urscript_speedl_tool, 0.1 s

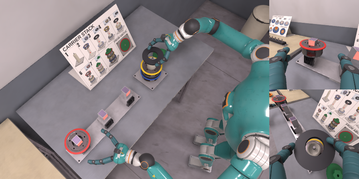R 99 913 673, -70 70 -15, -29 -8 95, 95, tips 0 -60 145, 12 41 147, -12 62 145. L -169 1005 221, -94 15 31, 31 -4 95, 126, tips 0 75 145, 12 -74 147, -12 -74 147. Base. Camera 1130, 0 89 46, 100 0 0

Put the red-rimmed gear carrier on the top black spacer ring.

speedl(in_tool([0.000, 0.000, 0.000, 0.00, 0.00, 0.00]), a=5) # right
rq_move(92) # right
set_thumb([0.000, -0.021, 0.002]) # right
set_index([0.000, 0.017, 0.000]) # right
set_middle([0.000, 0.022, 0.003]) # right
speedl(in_tool([0.002, -0.013, 0.006, 0.00, 0.00, 0.00]), a=5) # left
rq_move(0) # left
set_thumb([0.000, 0.000, 0.000]) # left
set_index([0.000, 0.000, 0.000]) # left
set_middle([0.000, 0.000, 0.000]) # left
set_base([0.000, 0.000, 0.00])
